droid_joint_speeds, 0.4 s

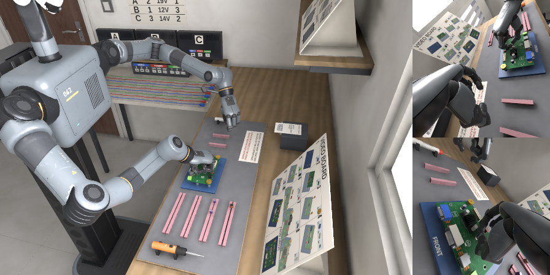R joints 50 33 -87 104 11 -52 72, 488 91 847, 7 7 -100, 82 56 9, 0, tips 17 35 107, 25 54 109, 6 45 63, -14 43 56. L joints 20 75 -31 105 95 -51 -37, 536 312 914, 0 0 -100, -55 83 0, 16, tips 17 -23 108, 26 -69 109, 6 -44 75, -13 -40 66. Torso joints 712. Base. Camera 752 -691 1653, -24 75 -61, 96 26 -6

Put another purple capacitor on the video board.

[-0.03, -0.04, -0.01, -0.08, -0.03, 0.04, 0.00, 1.00, 0.000, 0.003, -0.003, 0.000, -0.003, -0.003, 0.000, 0.000, 0.000, 0.000, 0.000, 0.000, 0.01, -0.01, 0.00, -0.02, 0.01, -0.01, -0.02, 0.83, 0.000, 0.000, 0.000, 0.000, 0.000, 0.000, 0.000, 0.000, 0.000, 0.000, 0.000, 0.000, -0.001, 0.000, 0.000, 0.000]
